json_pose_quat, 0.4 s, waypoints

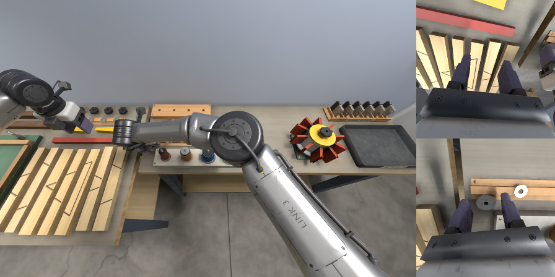R 514 236 906, 34 0 -94, 19 -98 7, 51. L 512 442 1015, 0 0 -100, 0 -100 0, 50. Base. Head 0 61. Camera 226 0 1449, 49 0 -87, 0 -100 0
{"right": {"position": [0.514, 0.236, 0.906], "rotation": [0.020, 0.979, 0.100, 0.174], "gripper": 0.051}, "left": {"position": [0.512, 0.442, 1.015], "rotation": [0.002, -1.000, 0.002, -0.002], "gripper": 0.050}, "base": [0.000, 0.000, 0.000], "head": [0.000, 1.061]}

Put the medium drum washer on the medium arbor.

{"right": {"position": [0.516, 0.236, 0.882], "rotation": [0.018, 0.980, 0.092, 0.174]}}
